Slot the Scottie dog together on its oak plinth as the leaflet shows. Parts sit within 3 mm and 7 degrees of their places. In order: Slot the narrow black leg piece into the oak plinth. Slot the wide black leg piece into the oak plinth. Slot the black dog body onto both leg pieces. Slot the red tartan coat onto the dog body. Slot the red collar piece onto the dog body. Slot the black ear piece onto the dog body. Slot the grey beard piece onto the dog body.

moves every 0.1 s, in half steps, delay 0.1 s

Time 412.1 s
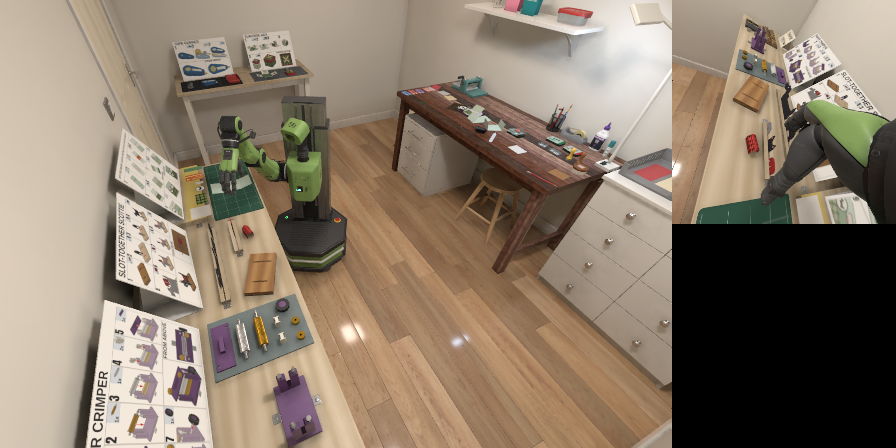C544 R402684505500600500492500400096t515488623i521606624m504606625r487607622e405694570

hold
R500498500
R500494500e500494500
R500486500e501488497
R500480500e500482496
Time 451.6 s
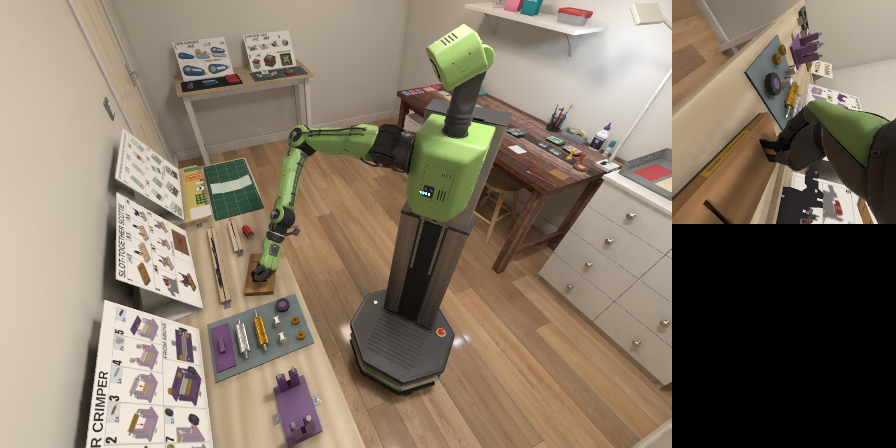C544 R433721419438577487522502403000t514539624i523554625m506551625r490543556e471638505

R500510502496498500500
R500510502496500502500
hold
hold
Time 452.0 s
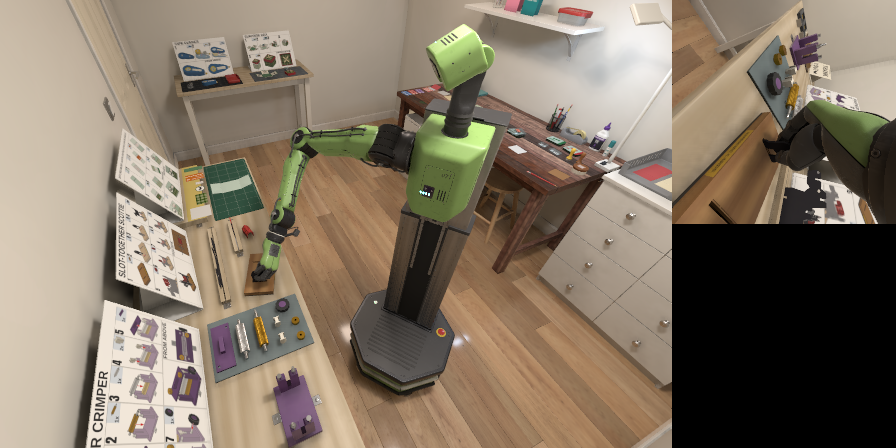C544 R433722419438577485523499403000t514539624i523554625m506551625r490543556e474642507

hold
Rt500511497i499496499m500494497
Rt500504499i500499499m500498499
Rt500499500i500501500m500501500
Rt500498500i500502500m500502500
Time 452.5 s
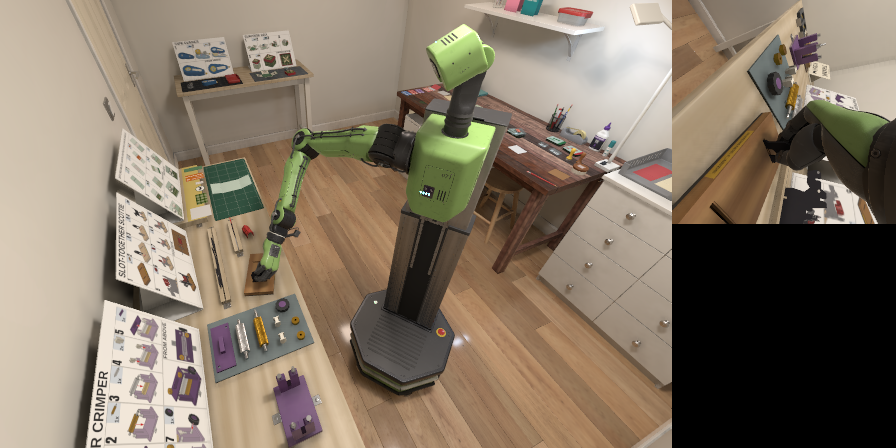C544 R433722419437576485523499403000t514539624i523554625m506551626r490543556e474643507

Rt500497500i500503500m500503500
Rt500496500i500504500m500504500
Rt500495500i500505500m500507500r500498504
Rt500498500r500499505
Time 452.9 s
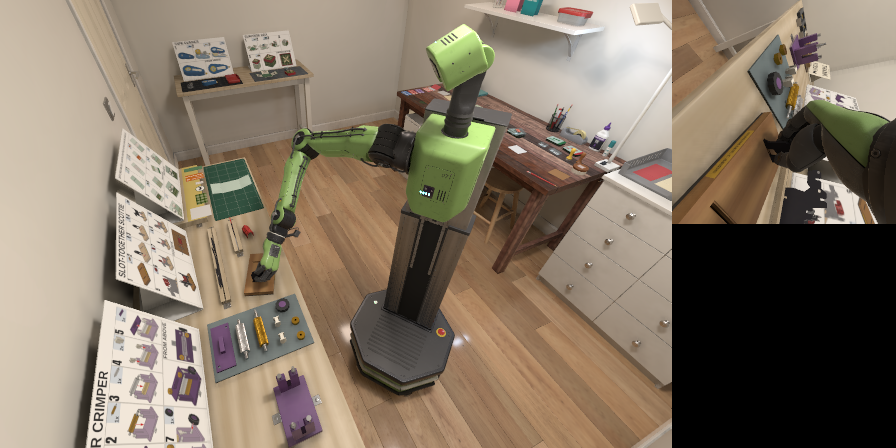C544 R433722419437576485523499403006t514535624i523557625m506555626r490543556e474643507

Rt501499500r500499506
Rr500499506
hold
Rr500499503
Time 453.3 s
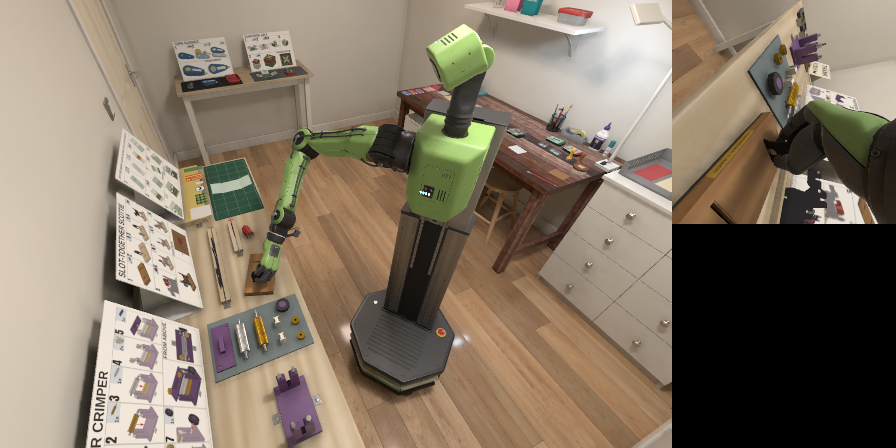C544 R433722419437576485523499403013t515533624i523561625m506560626r490541562e474643507

hold
Rr500500501
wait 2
R500490500e498488500
R500476500e498474500
R502460500e496456498
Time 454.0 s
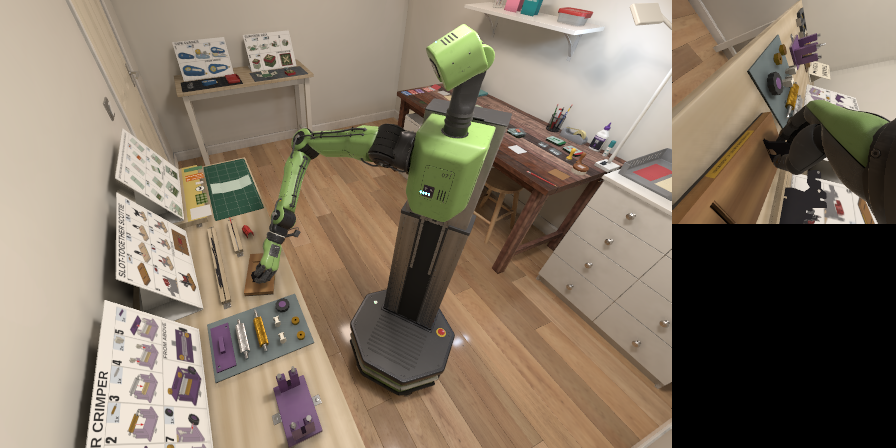C544 R433722419437576485523499403013t515533624i523561625m506560626r490540566e474642507

R502448500e492444496
R502442500e490436494
R500444502e492440496
R500450504e496448498
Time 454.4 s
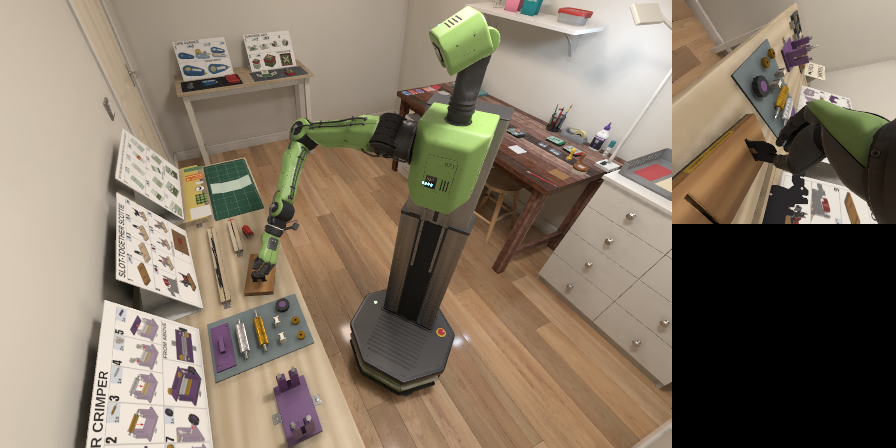C544 R433712419438577485523500403013t515533624i523561625m506560626r490540566e473631506

R502452504e500454500
R502456504e504460502
R502466502e510474506
R502482502e508488504
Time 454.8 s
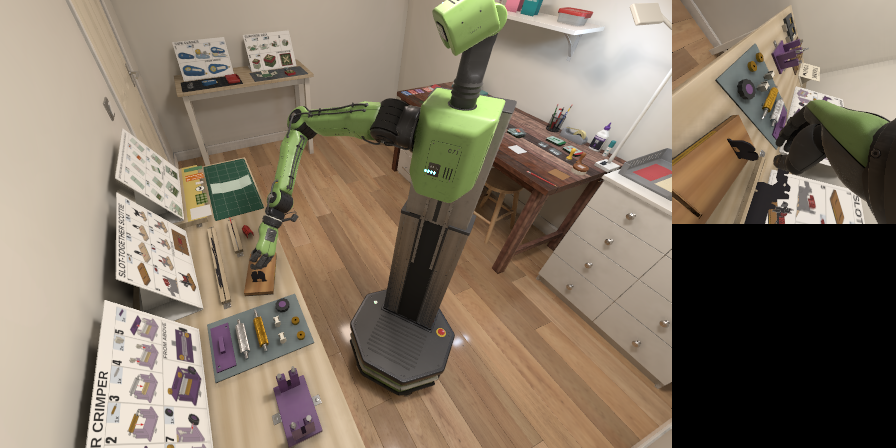C544 R433702419438577485523500403013t515533624i523561625m506560626r490540566e473621506

hold
hold
R490498504506502504500t500497500i500503500m500504500
R480494512512508508500t500496500
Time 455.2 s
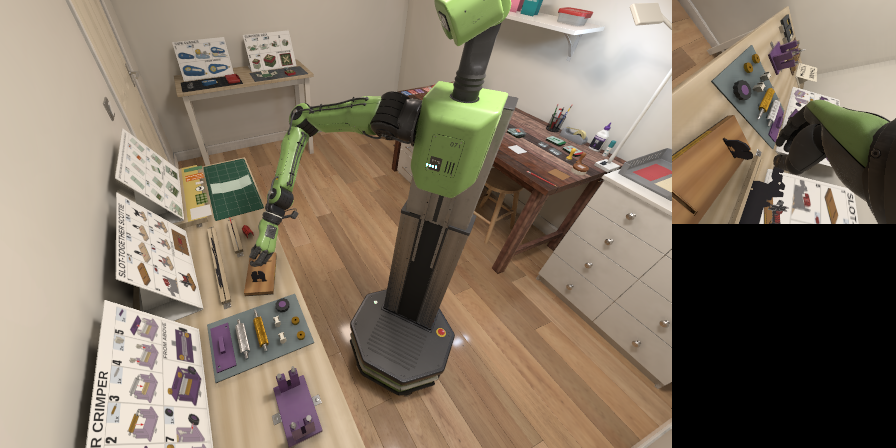C544 R433700419437577485523499403013t515533624i523561625m506560626r490540566e474620507

R466492523516518510500t500497500
R451490531516526512500
R443494537512532514500
R439496541508536512500
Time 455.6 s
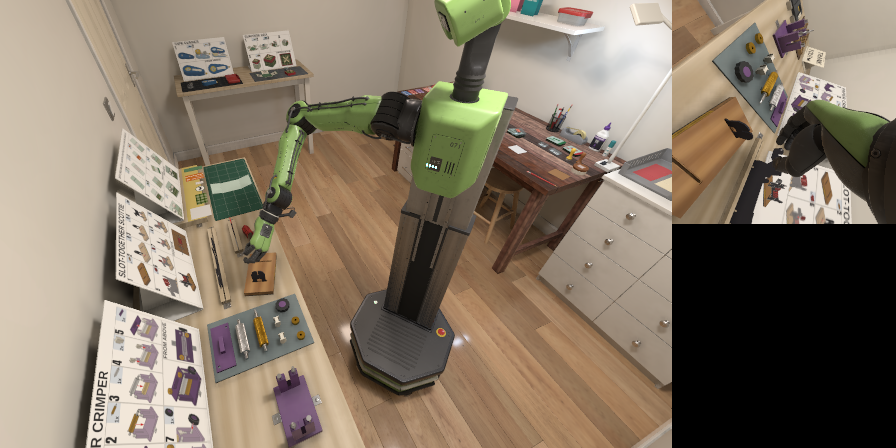C544 R426698424431573499511509401020t515530624i523564625m506564626r490540566e472617506

R439500543504536510500
R439500543500538510500
R441504541498538508500
R441506539496538506500
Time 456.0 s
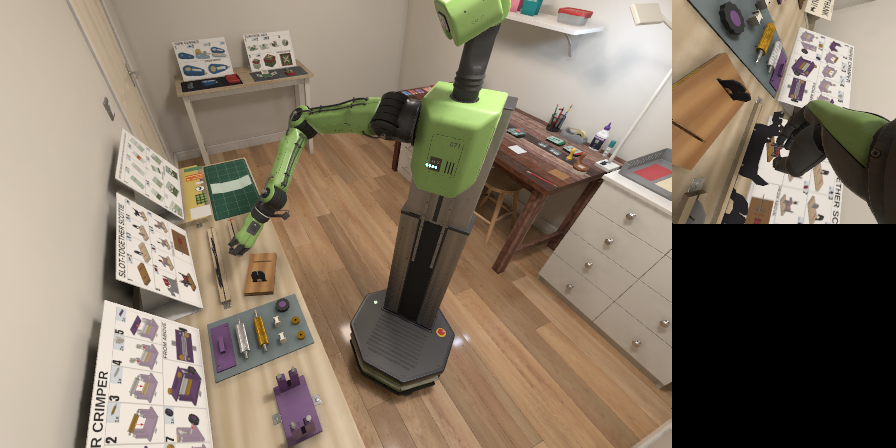C544 R413698434429567520484512402020t515530624i523564625m506564626r490540566e474622506

R443508537494536506500
R445508535492536504500
R447510531492538504500
R449510529490538502500
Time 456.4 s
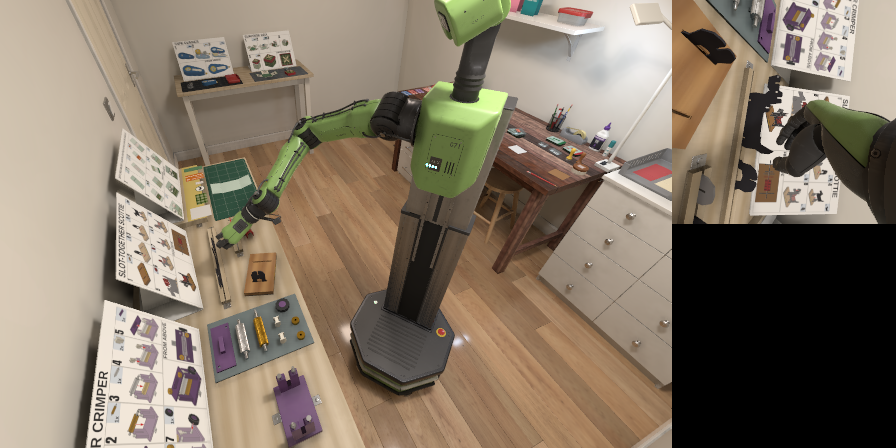C544 R401700443434566536458508409020t515530624i523564625m506564626r490540566e477631503

R453512527490536502500
R453512527490536500500
R458514523490536498500
R460514523490536498500
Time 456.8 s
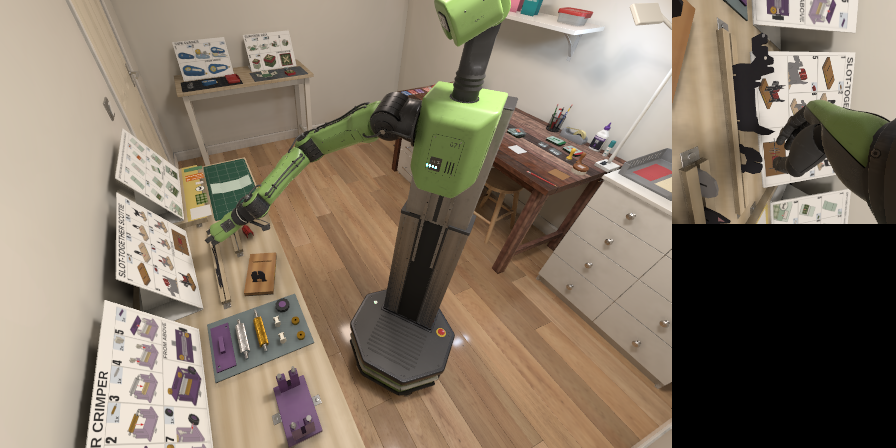C544 R392703450445569547436501424020t515530624i523564625m506564626r490540566e479640497

R464514521490536496500
R468516521490536496500
R472522519488534494500
R474524517486534494500
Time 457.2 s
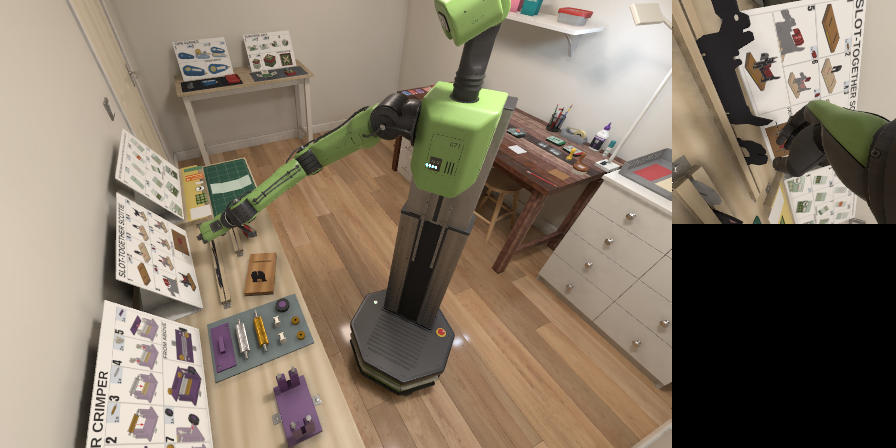C544 R384707454461574555418499443020t515530624i523564625m506564626r490540566e478647486

R480522514488526494500
R488516508492516496500
R496508506
hold
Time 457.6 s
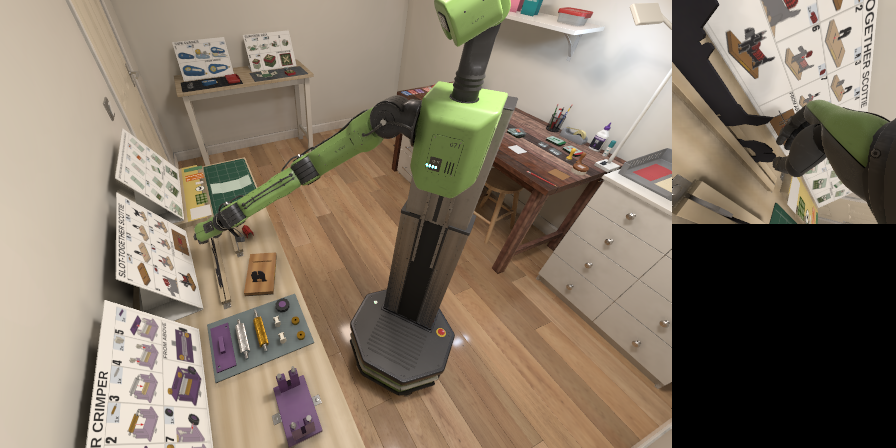C544 R380712457475580555408499460020t515530624i523564625m506564626r490540566e475649475

R502498502500500500500
hold
hold
R500512500500500498500
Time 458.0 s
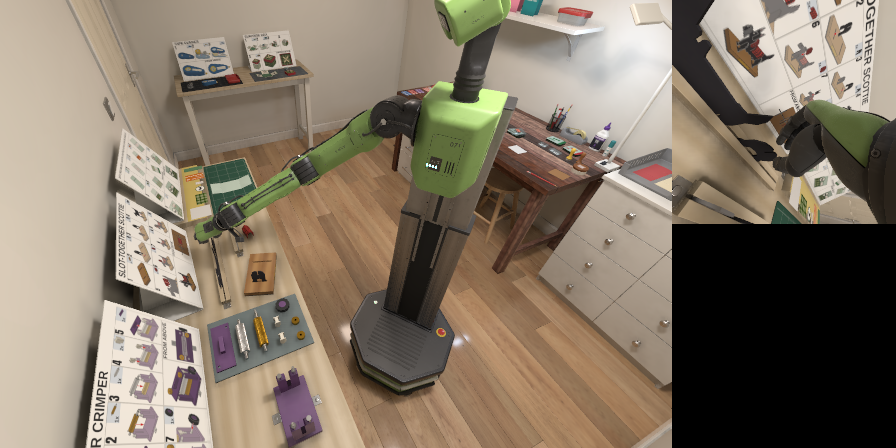C544 R381713458476580554408499461020t515530624i523564625m506564626r490540566e475649475

R500526500498500496500
R500538500496500496500
R500538500494500496500
R500534500
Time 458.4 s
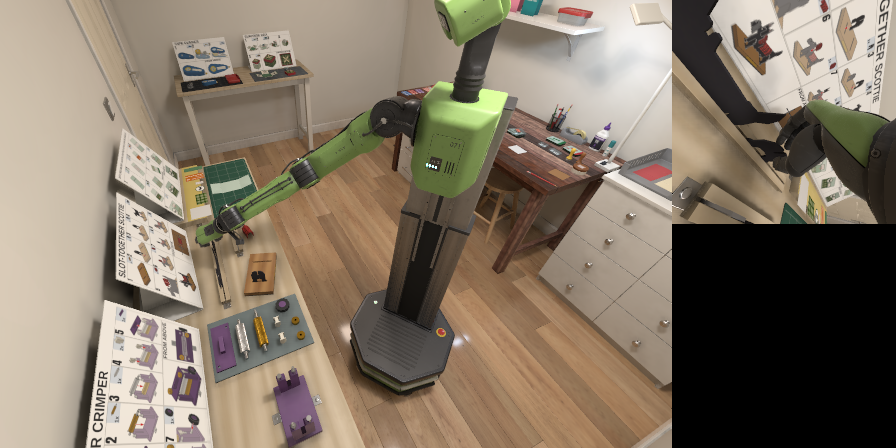C544 R380717458478582553408500461020t515530624i523564625m506564626r490540566e475649471

R500522500496498498500
R500510500
R502504500
hold
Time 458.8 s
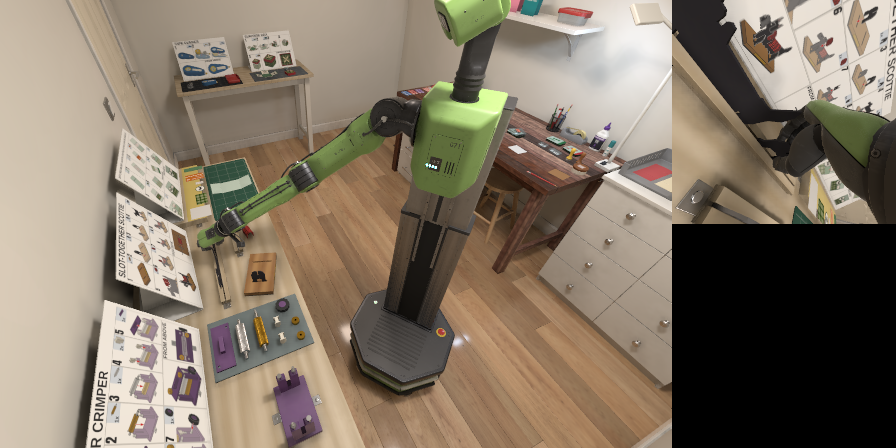C544 R380723458479584551408501460020t515530624i523564625m506564626r490540566e475650467

hold
Rt500505500i500496500m500495500
Ri500495500m500494500
Rt500505500m500494500
Rt500504500i500495500m500494500
Rt500504500i500495500m500494500
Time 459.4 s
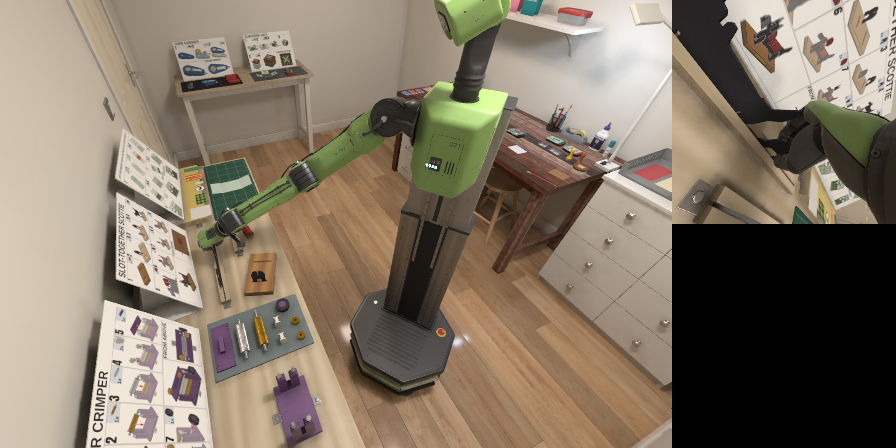C544 R381723458479584551408501460010t515534624i523559625m506559626r490540566e475650467

Rt500504500i500495500m500494499
Rt500504500i500495500m500495499
Rt500502500m500499500
Rt500506498i500498499m500497499
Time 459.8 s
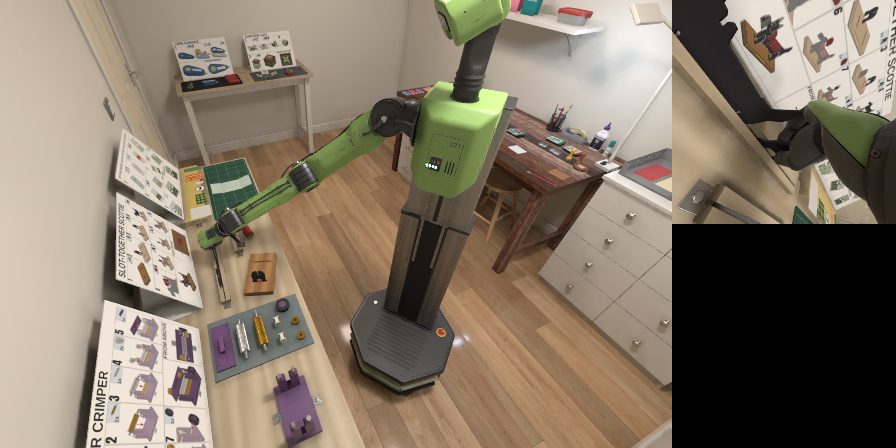C544 R381723458479583551408501460002t515537625i523555626m506553626r490540566e475650467

Rt501511496i499496498m500495497r500500497
R500498500t501515494i498495497m499493496
R500494500t501513495i498494497r500500497
R500490500502500502500t501514495i499493497m499492496r500500497
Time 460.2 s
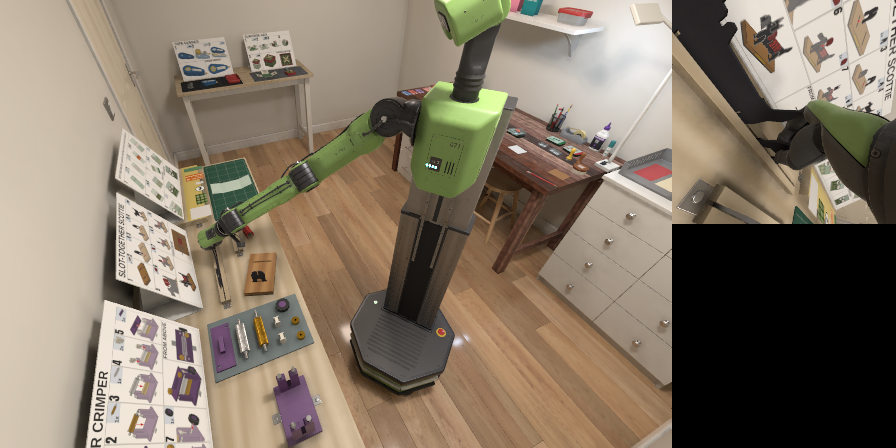C544 R380723458479583551408501460000t515539624i523553625m507553625r490540564e475650467

R500482500
R500476500504502502500r500500497
R500474500504502502500
R502478500504500502500i498494498r500501497
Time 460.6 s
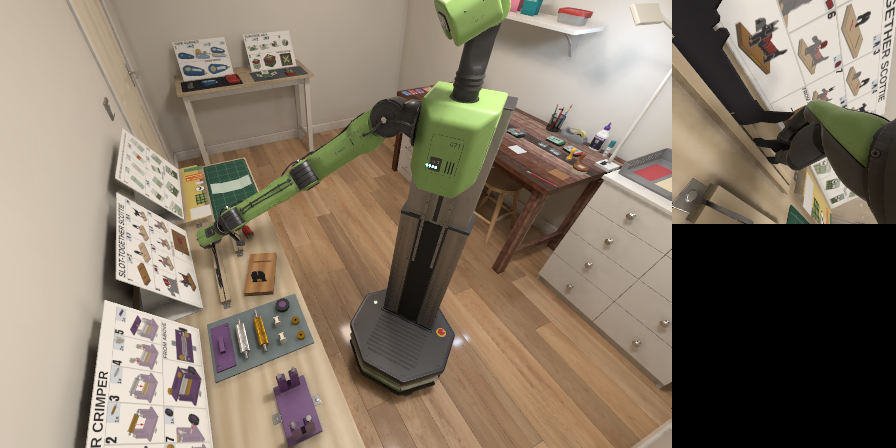C544 R380719458478582552408500461000t515539624i524553625m506552625r490541560e475650470

R502486498
hold
R500498500r500501498
hold
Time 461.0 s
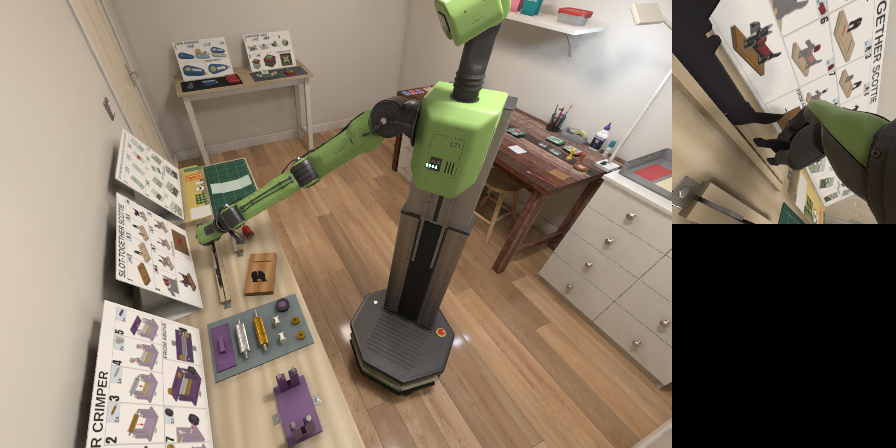C544 R381716458477581554408500461000t515540624i524553625m506552625r490541558e475649472

hold
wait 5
R498490506502494504500
R494478512506488508500
R490468520510480512500
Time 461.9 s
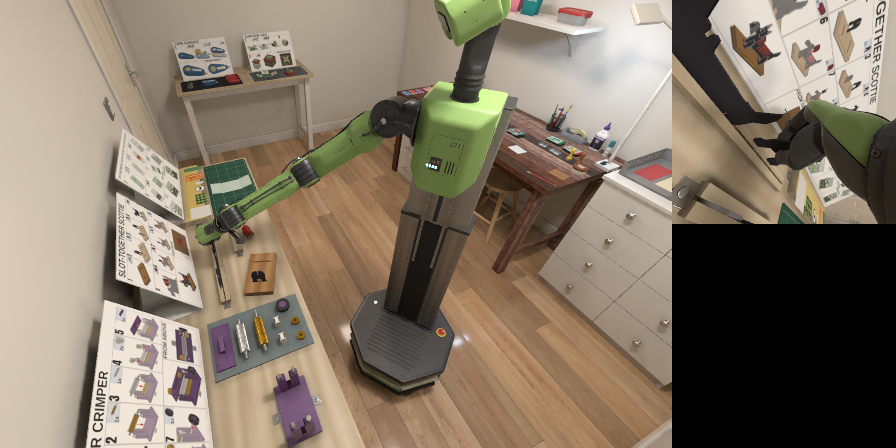C544 R380716458476581554409499459000t515540624i523553625m506552625r490542556e475649473

R490464520512472512500
R494464516512468512500
R500468506510466510500
R506474498510466508500
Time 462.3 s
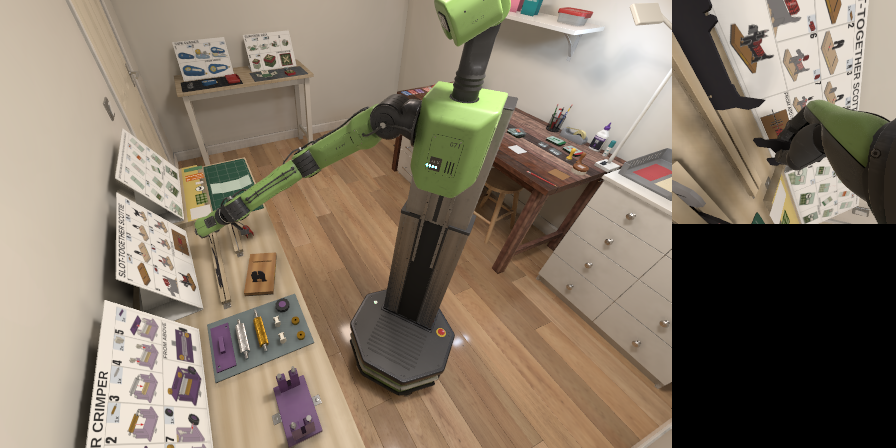C544 R378709461461575554416496446000t515540624i523553625m506552625r490542556e476645485

R510478492510464506500
R518484486508464504500
R524488482508464502500
R532494479508464500500
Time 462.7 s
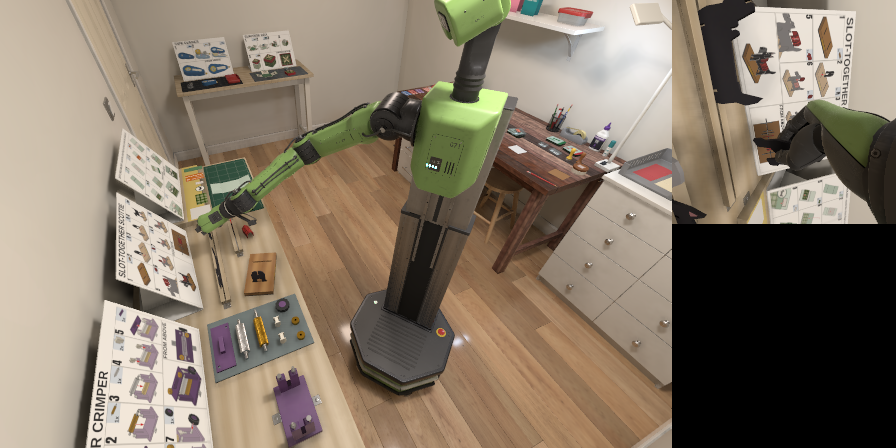C544 R378703461444568547433496426000t515540624i523553625m506552625r490542556e476639495

R539498475508464498500
R547504473506464494500
R553506471504464492500
R559512471504466490500
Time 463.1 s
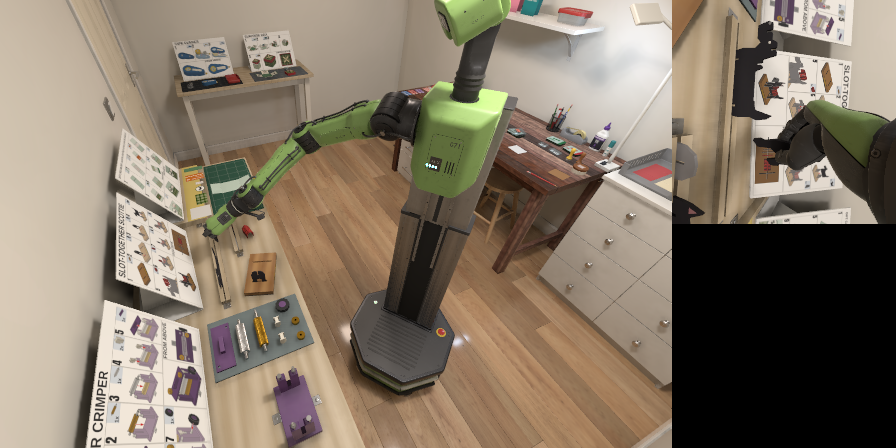C544 R385702455434566535455501411000t515540624i523553625m506552625r490542556e476632502

R565516473504466490500
R571518475504466488500
R577520476502466486500
R584524478502466482500
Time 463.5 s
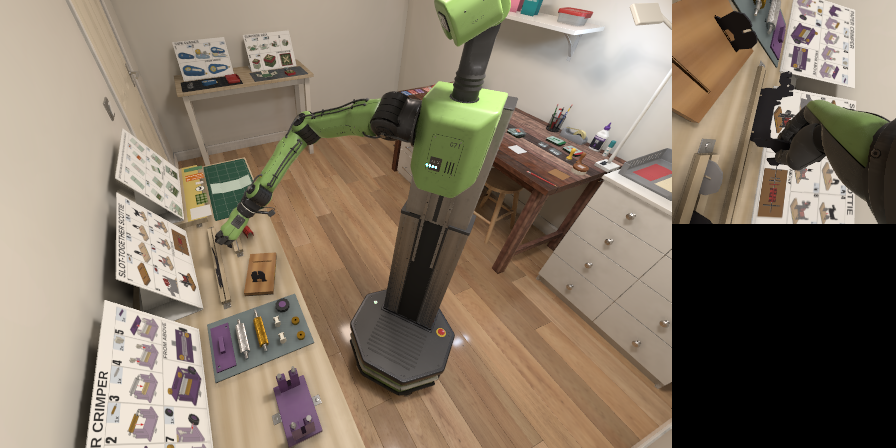C544 R397705448431570520479507403000t515540624i523553625m506552625r490542556e476625506

R590526482500468480500
R594528484498472478500
R596526488496476478500
R576520492494482482500
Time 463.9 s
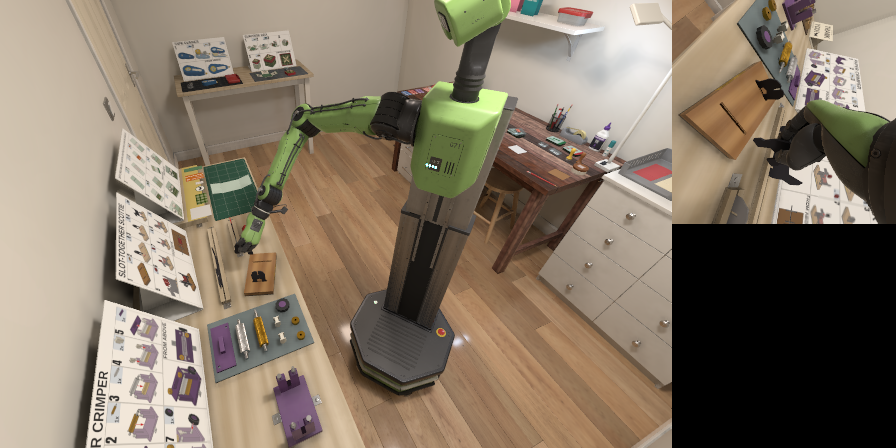C544 R416711443437578504503509400000t515540624i523553625m506552625r490542556e475620509

R550514495494490488500
R526508499t503513495i498493497r500501500
hold
R500500500500500498500
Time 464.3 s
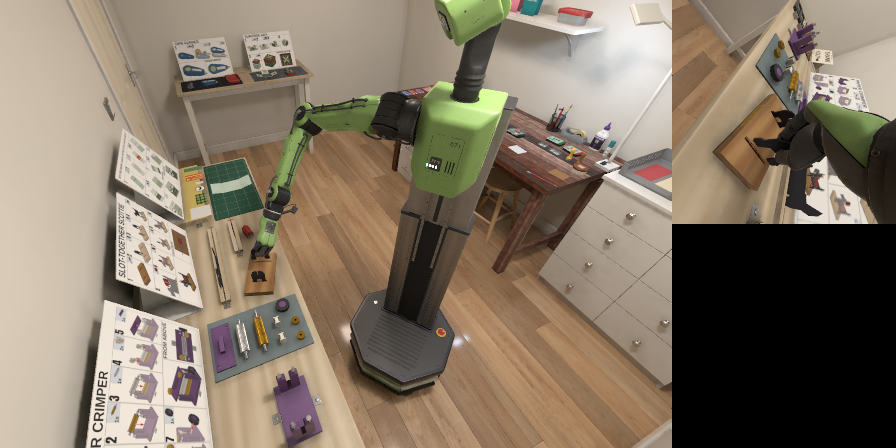C544 R430715441446584495515504401000t515540624i523553625m506552625r490543556e477621511

hold
hold
hold
R500504500
R500510500
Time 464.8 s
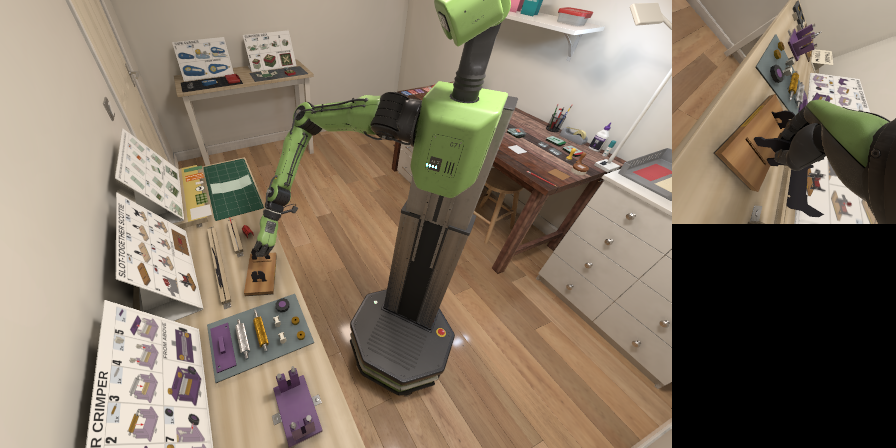C544 R431715441447585495515504401000t516540624i523553625m506552625r490543556e477620510

Rt501513496
hold
hold
hold
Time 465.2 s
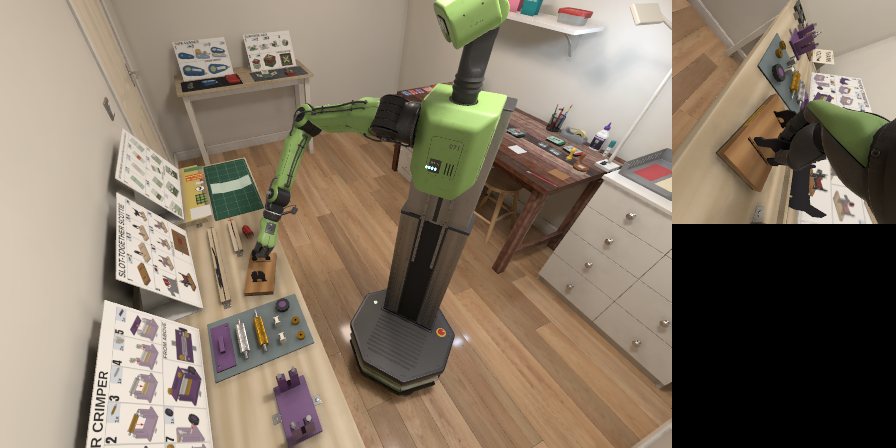C544 R430717441447585495515504401000t516539624i523553625m506552625r490543556e477621510

hold
R500502500
hold
hold
Rt501514495i499493498m499493497
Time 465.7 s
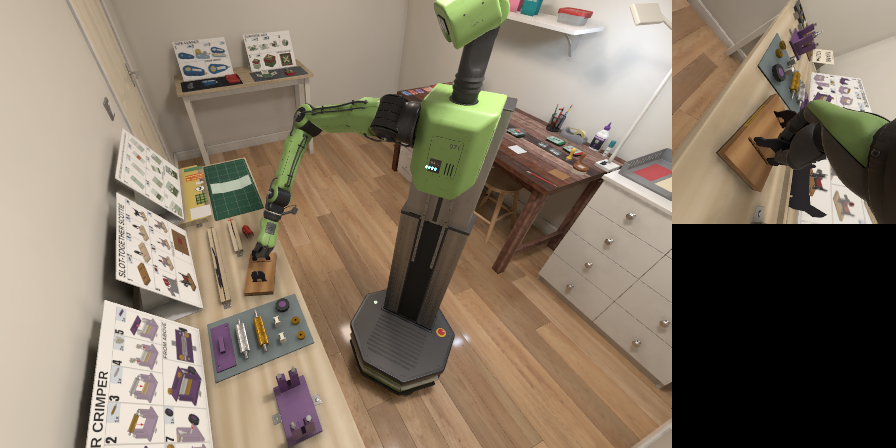C544 R430717442447585495515504401000t516539624i523553625m506552625r490543556e477622511

hold
hold
R502506500498496502500
R504512502494494504500
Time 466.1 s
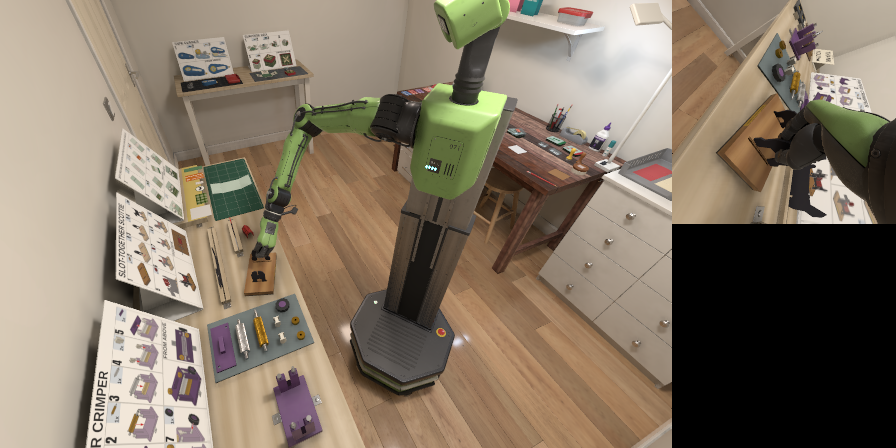C544 R430717442447585495515504401000t515540624i523553626m506552626r490543556e477622511

R504512502494494504500
R502508502
R498504500498500502500
R498502498
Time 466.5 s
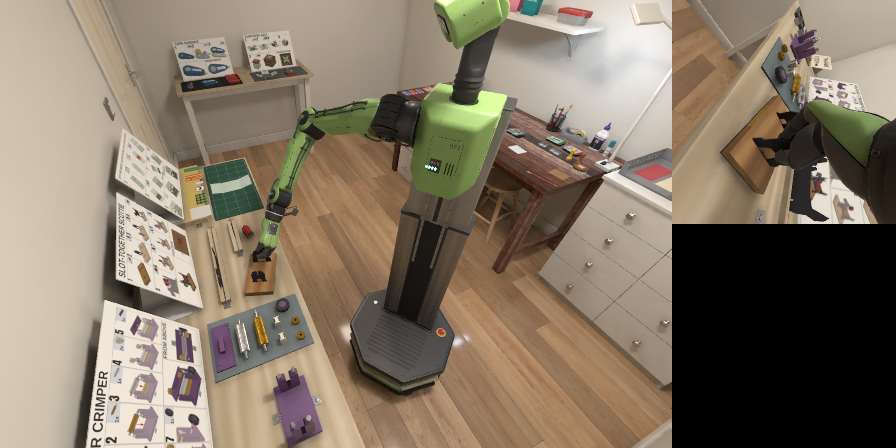C544 R431719442445583490519501402000t515540624i523553626m506552626r490543556e480626512

R502500496
R506500496
R502500500
R496500502
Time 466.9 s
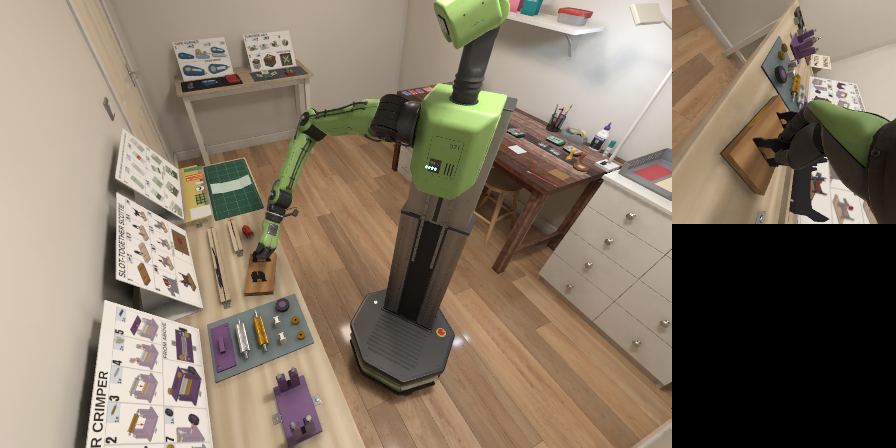C544 R431719441445583490518500402000t515540624i523553626m506552626r490543556e481627512

R498500502
R504500502502500498500
R502500504t500514495i499493497
R496500504500500500500
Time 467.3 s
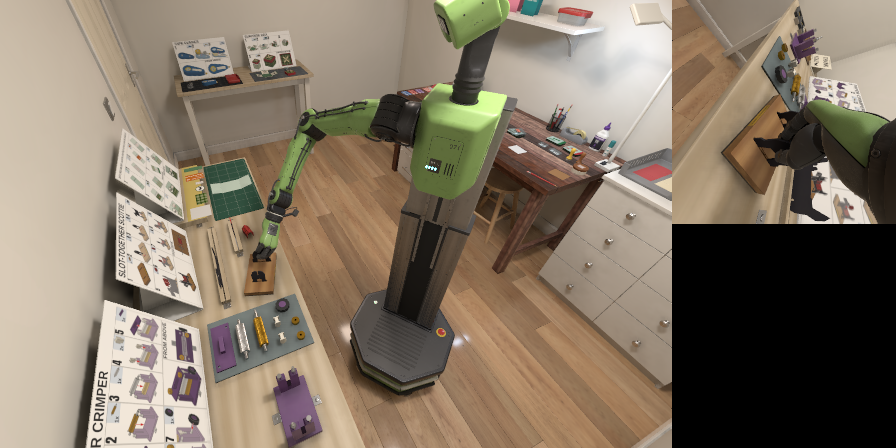C544 R431719442445583490518500402000t515540624i523553626m506552626r490543556e481626512

R498502502
R504500498
R502500496
R498500496498500502500
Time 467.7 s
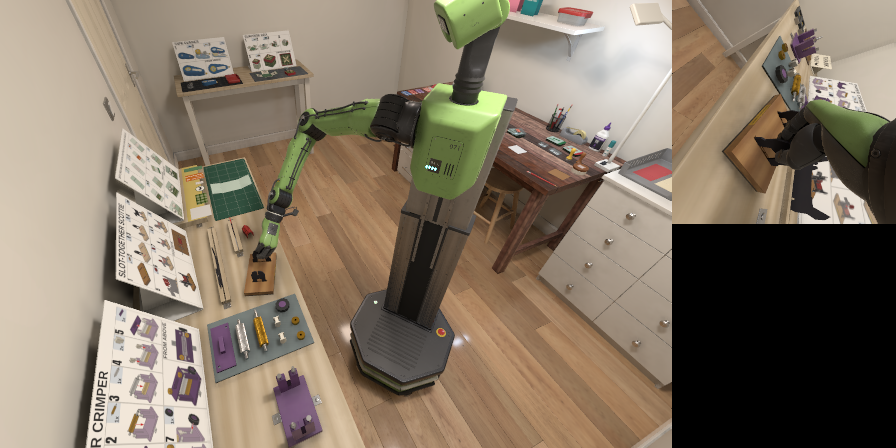C544 R431719442445583490518500402000t515539624i524553625m506552626r490543556e481626512

R500502498
R504500496
R502500498
R496500502
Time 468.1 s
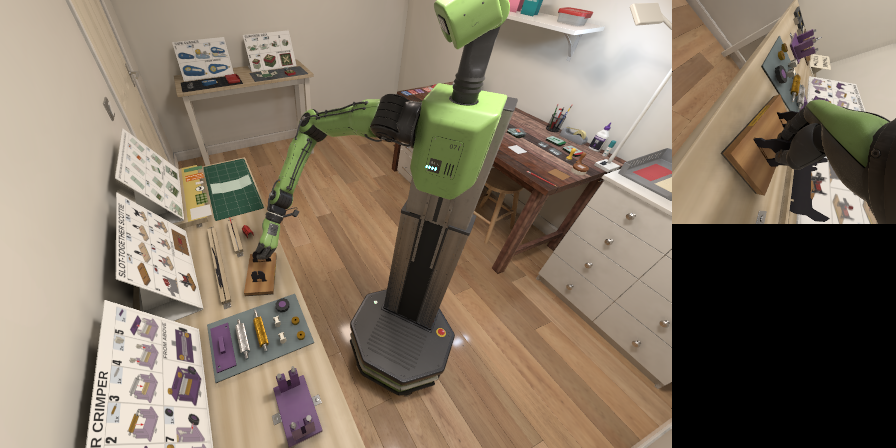C544 R431719441444582490518500402000t515539624i524553625m506552626r490543556e481627512

R498500504
R504500504502498498500
R502500504
R496500504500500500500
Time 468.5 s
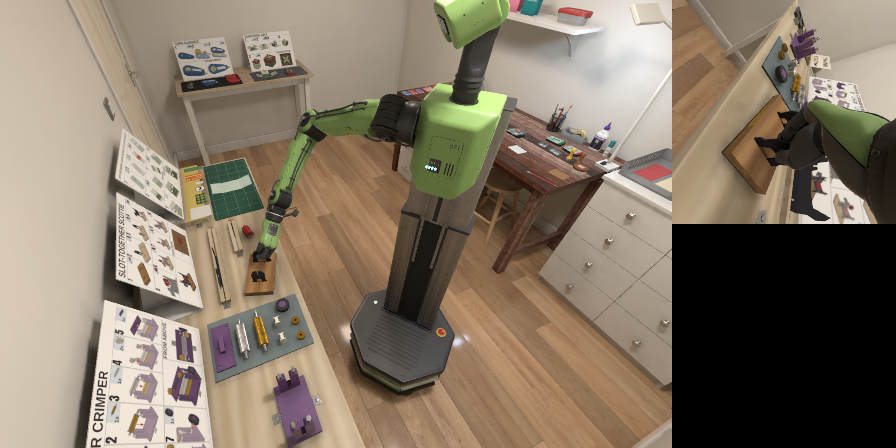C544 R431720442445583490518500402000t515540624i524553625m506552626r490543556e481627512

R498500502
R506500498
R506500498
R500502500
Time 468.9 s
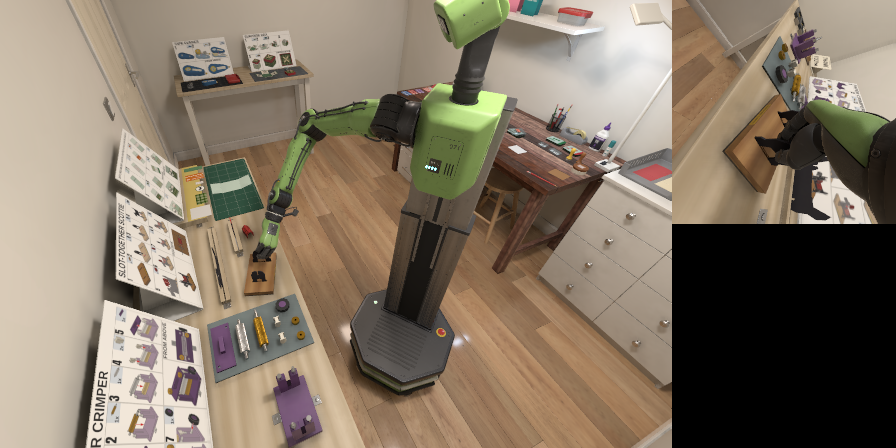C544 R431720442445583490518500402000t515540624i524554625m506552626r490543556e481627512

hold
hold
R500500498
hold
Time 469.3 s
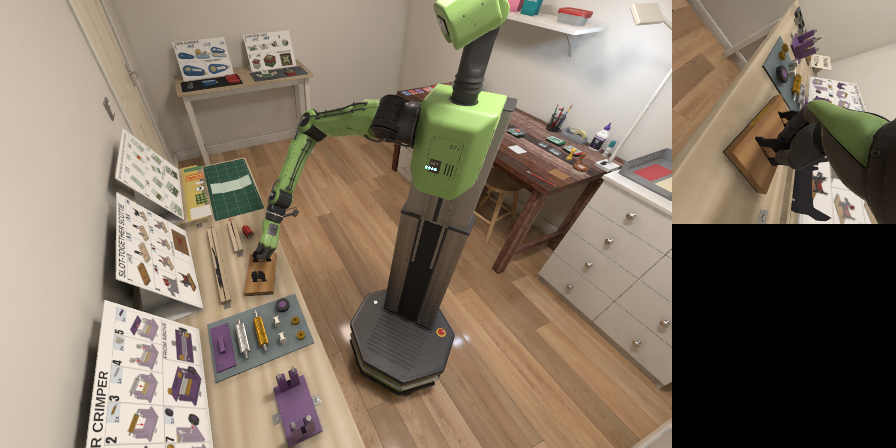C544 R431720442445583490518500402000t515540624i524553625m506552626r490543556e481627512

hold
R502500500500500500500
hold
hold
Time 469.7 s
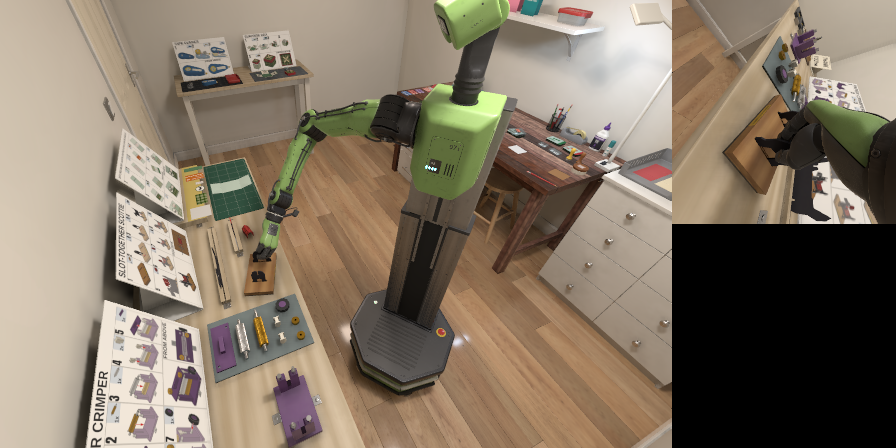C544 R431720442445583490518500402000t515540624i524553625m506552626r490543556e481627512

R500504502498498502500
R500510502496498504500
R502512502496498504500
R504512502496500504500
Rt503514495i498492497
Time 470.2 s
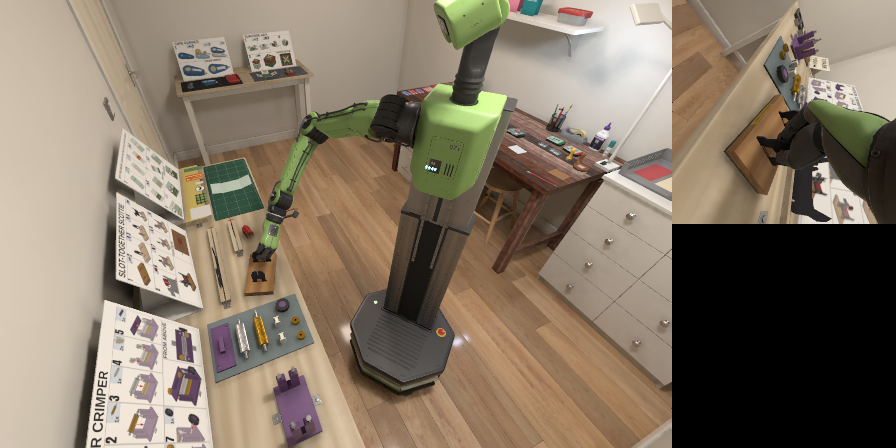C544 R431721442443581487519498402000t513539624i524553625m506552626r490543556e483630512

hold
hold
R502494502504502496500t505514495
R502486502508504494500
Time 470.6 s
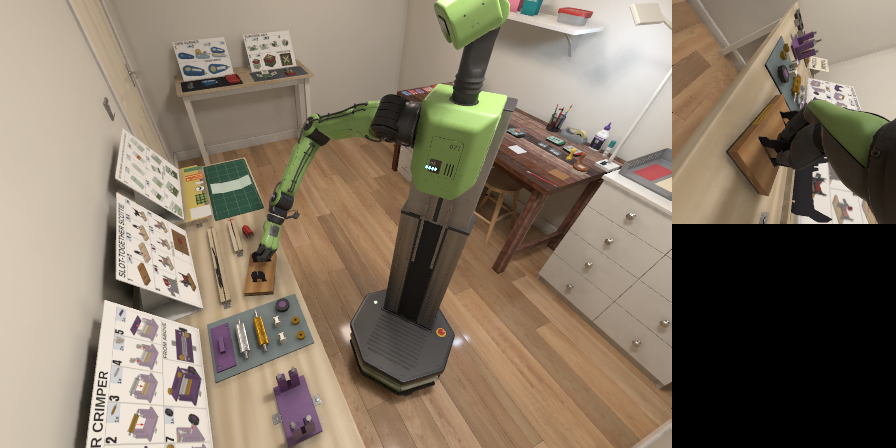C544 R431722442442581486519497402000t513539624i524553625m506552626r490543556e484632513

R500482498512508494500
R500480496512508498500
R502486498508506498500
R502494500504502500500
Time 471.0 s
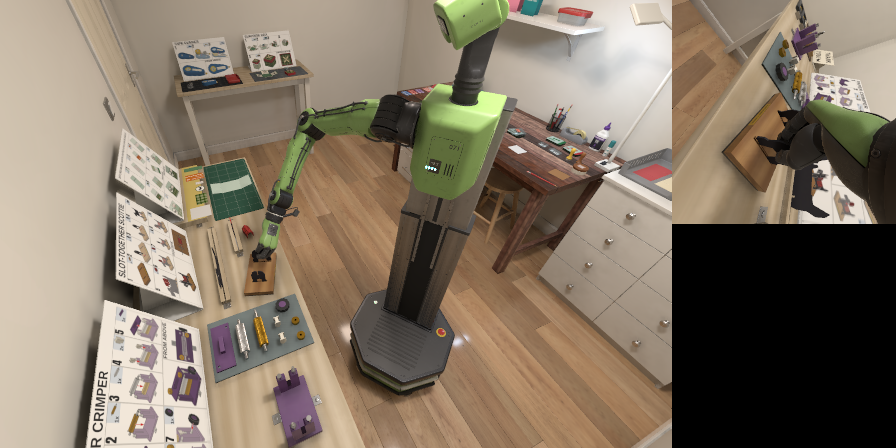C544 R431719442445583495515504401000t514539624i524553625m506552626r490543556e479625512

hold
hold
hold
hold
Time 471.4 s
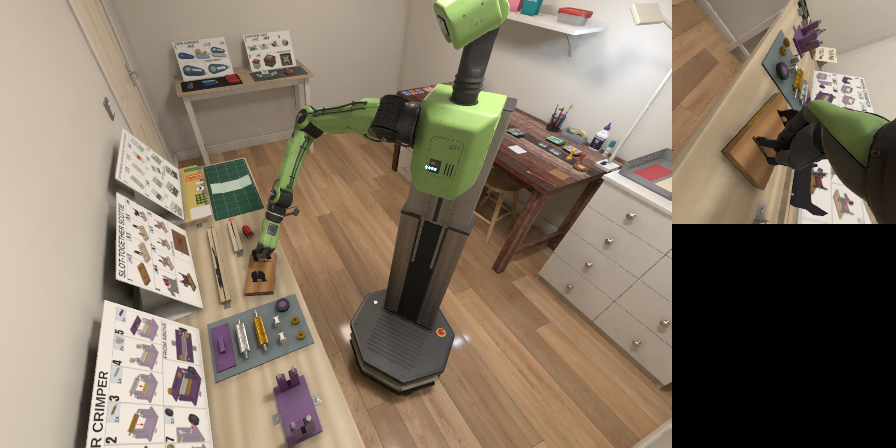C544 R431718442445583497514506401000t514539624i524553625m506552626r490543556e478624511

R500488500e502490500
R500474500e502476500
R502462500e502464500
R502464500t505514495e502464500
R502474500e502476500
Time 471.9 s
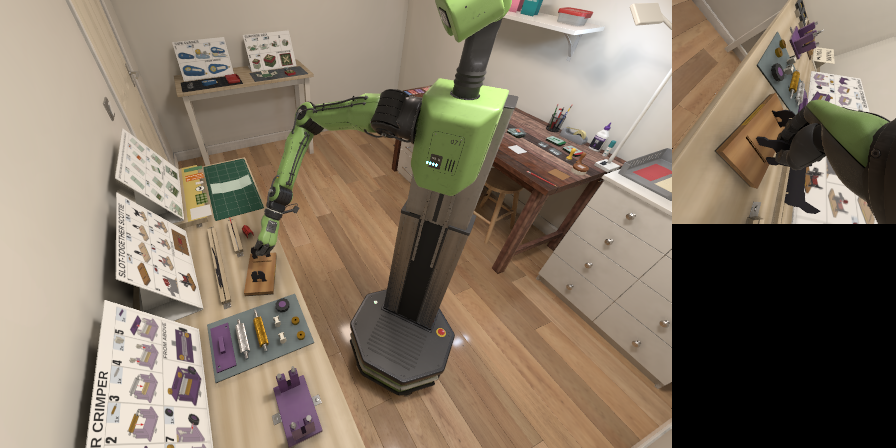C544 R431714442445583497514506401000t514539624i524553625m506552626r490543556e479619511

hold
hold
R498502500
hold
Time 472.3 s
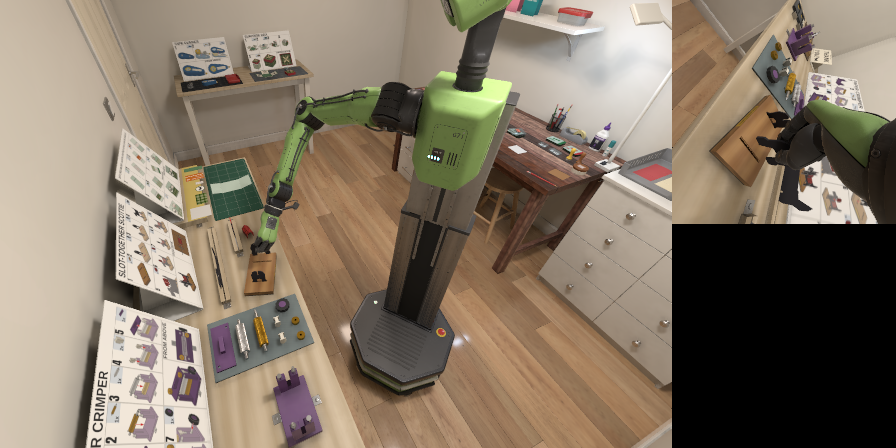C544 R431710442445583497514506401000t515539624i524553625m506552626r490543556e479616511

hold
R500514500498498508500
R500532502496496516500
R504542500496496518500
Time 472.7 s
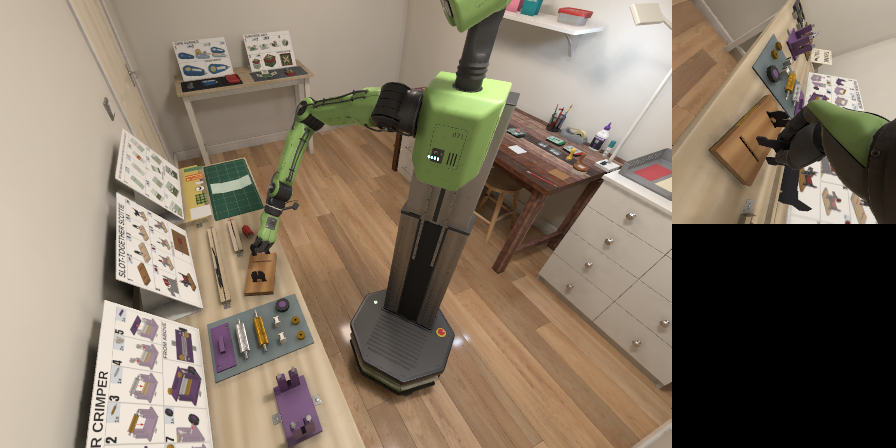C544 R431711442443582496514505401000t515539624i524553625m506552626r490543556e480618512

R506538496496496516500
R506524494498496510500
hold
hold
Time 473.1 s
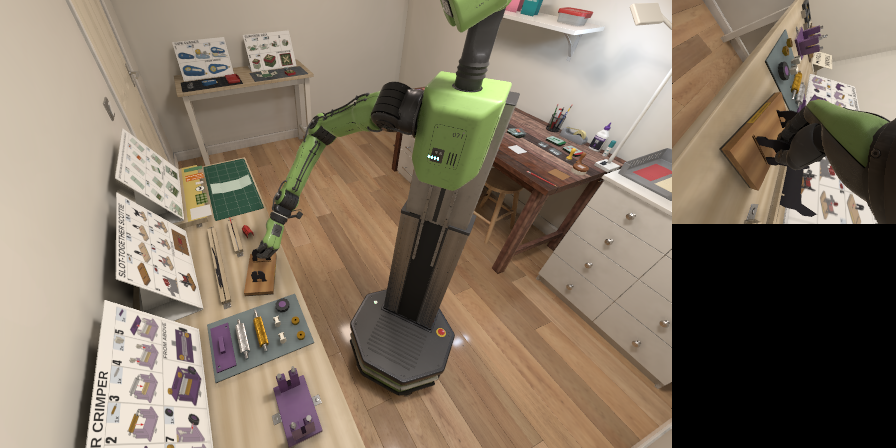C544 R431718442434575492517504401000t515539624i524553625m506552626r490543556e490631513

hold
hold
R500502500498500500500
R500504500t505514495i498491496
